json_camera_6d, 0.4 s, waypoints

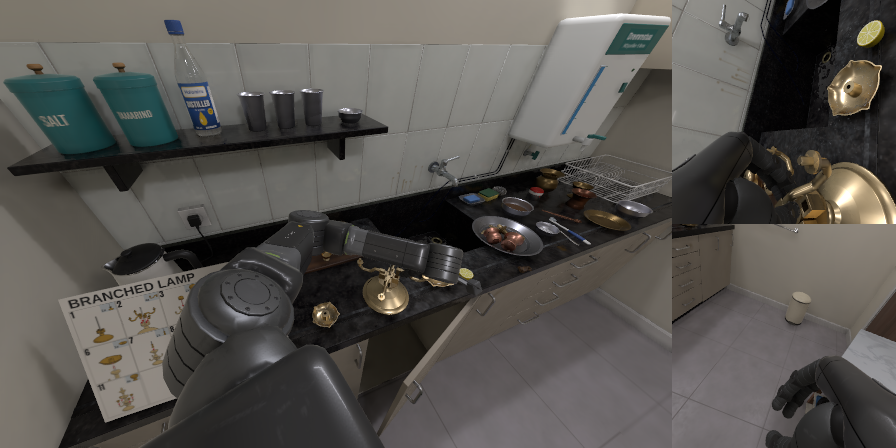R 486 746 -233, -9 55 83, 96 -18 23, 19, tips 15 30 124, 23 64 125, 7 64 125, -10 40 66, -22 39 59. L 204 141 673, -35 59 73, -40 60 -69, 3, tips 15 -35 123, 22 -52 125, 6 -55 125, -10 -43 55, -22 -42 51. Base. Head 57 38. Camera 667, 0 -79 -61
{"right": {"position": [0.486, 0.746, -0.233], "rotation": [-0.275, -0.816, 0.508, 0.957, -0.181, 0.228], "gripper": 0.019, "thumb": [0.015, 0.030, 0.124], "index": [0.023, 0.064, 0.125], "middle": [0.007, 0.064, 0.125], "ring": [-0.010, 0.040, 0.066], "little": [-0.022, 0.039, 0.059]}, "left": {"position": [0.204, 0.141, 0.673], "rotation": [0.846, 0.532, -0.029, -0.404, 0.604, -0.687], "gripper": 0.003, "thumb": [0.015, -0.035, 0.123], "index": [0.022, -0.052, 0.125], "middle": [0.006, -0.055, 0.125], "ring": [-0.010, -0.043, 0.055], "little": [-0.022, -0.042, 0.051]}, "base": [0.000, 0.000, 0.000], "head": [0.998, 0.663]}

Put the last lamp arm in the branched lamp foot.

{"right": {"position": [0.486, 0.746, -0.233], "rotation": [-0.276, -0.816, 0.508, 0.957, -0.181, 0.227], "gripper": 0.019, "thumb": [0.015, 0.030, 0.124], "index": [0.023, 0.063, 0.125], "middle": [0.006, 0.064, 0.125], "ring": [-0.010, 0.040, 0.065], "little": [-0.022, 0.039, 0.059]}, "left": {"position": [0.205, 0.144, 0.677], "rotation": [0.823, 0.568, -0.009, -0.402, 0.571, -0.715], "gripper": 0.000, "thumb": [0.017, -0.056, 0.115], "index": [0.020, -0.040, 0.119], "middle": [0.005, -0.045, 0.121], "ring": [-0.010, -0.044, 0.055], "little": [-0.021, -0.042, 0.051]}, "base": [0.000, 0.000, 0.000], "head": [0.998, 0.663]}
